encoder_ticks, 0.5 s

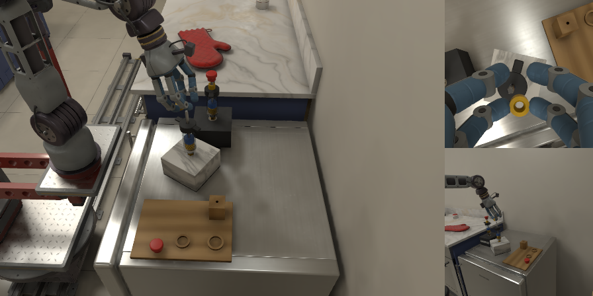R joints 20 -7 101 1 64 88, 756 -159 259, 36 -12 -92, -32 -95 0, 14, tips 19 -15 146, 18 15 147, -18 16 147, -18 -16 146. Torso joints 222. Base. Camera 872 -805 746, -3 71 -70, 100 4 0
2279,1972,3194,2054,2771,3049,14,19,-15,146,18,15,147,-18,16,147,-18,-16,146,222,0,0,2048

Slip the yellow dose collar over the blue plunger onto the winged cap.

2263,1991,3187,2048,2759,3067,15,19,-15,146,18,15,147,-18,11,146,-18,-12,145,222,0,0,2048
